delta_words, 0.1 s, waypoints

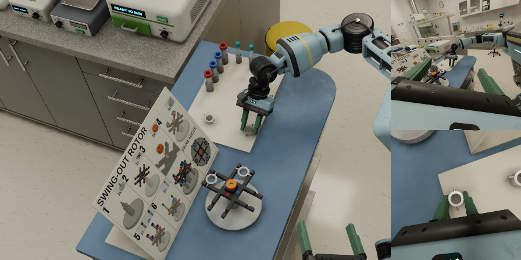R 25 1370 982, -26 86 -44, -87 -1 50, 33. L 172 1070 482, -10 7 99, 92 37 7, 110. Base. Camera 2296, -9 81 58, 99 11 0

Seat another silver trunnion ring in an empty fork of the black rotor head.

R up 30 close 8 B500500500
